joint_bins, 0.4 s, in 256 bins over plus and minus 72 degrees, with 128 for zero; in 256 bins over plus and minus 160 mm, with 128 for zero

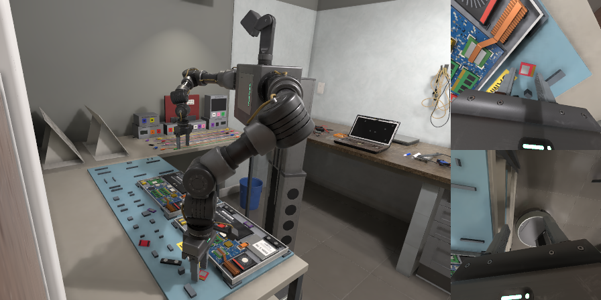R joints 91 53 -117 124 -67 -14 22, 389 -340 97, 0 0 -100, -68 -73 0, 70. L joints 84 71 -122 90 -52 -2 -105, 398 572 26, 0 0 -100, 56 83 0, 40. Torso joints 821. Base. Camera 475 1142 570, -21 -92 -32, -98 21 5

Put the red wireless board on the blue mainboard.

128 128 128 128 128 128 128 161 127 127 128 127 129 128 128 95 128 128 128 128
